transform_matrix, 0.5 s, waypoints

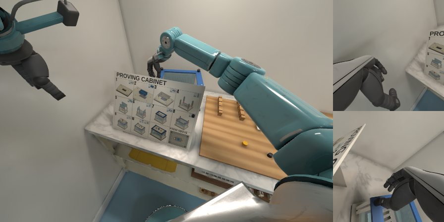R 701 -181 199, 0 0 -100, 94 34 0, 28, tips 15 26 124, 24 69 126, 6 69 125. L 456 140 344, 0 -1 -100, -82 -58 0, 30, tips 16 -16 107, 16 -78 107, 6 -44 74. Base. Head -22 46. Camera 156 -30 506, 65 -26 -71, -37 -93 0
right matrix: -0.340 0.941 0.004 0.701 0.941 0.339 0.002 -0.181 0.000 0.005 -1.000 0.199; gripper: 0.028; thumb: 0.015 0.026 0.124; index: 0.024 0.069 0.126; middle: 0.006 0.069 0.125
left matrix: 0.576 -0.817 0.000 0.456 -0.817 -0.576 -0.005 0.140 0.004 0.003 -1.000 0.344; gripper: 0.030; thumb: 0.016 -0.016 0.107; index: 0.016 -0.078 0.107; middle: 0.006 -0.044 0.074
base: 0.000 0.000 0.000
head: -0.381 0.798

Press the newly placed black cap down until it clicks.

right matrix: -0.338 0.941 0.004 0.703 0.941 0.338 -0.001 -0.182 -0.002 0.003 -1.000 0.210; gripper: 0.034; thumb: 0.017 0.021 0.125; index: 0.024 0.070 0.126; middle: 0.006 0.071 0.125
left matrix: 0.576 -0.817 -0.001 0.458 -0.817 -0.576 -0.005 0.140 0.003 0.004 -1.000 0.344; middle: 0.006 -0.044 0.073
